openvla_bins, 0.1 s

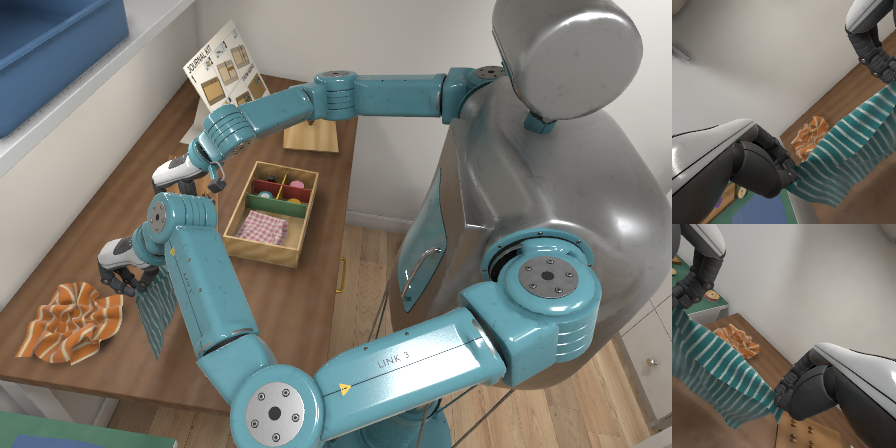R -310 -27 836, -13 70 70, -99 -16 -2, 0, tips 12 44 122, 17 54 125, 3 53 123. L -330 103 702, -13 70 70, 99 16 3, 0, tips 16 -41 122, 21 -54 125, 4 -53 124. Base. Camera 853, 14 -70 -70

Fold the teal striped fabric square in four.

128 128 128 128 128 128 0 128 128 128 128 128 128 128 128 128 128 128 128 128 128 128 0 128 128 128 128 128 128 128 128 128 128 128 128
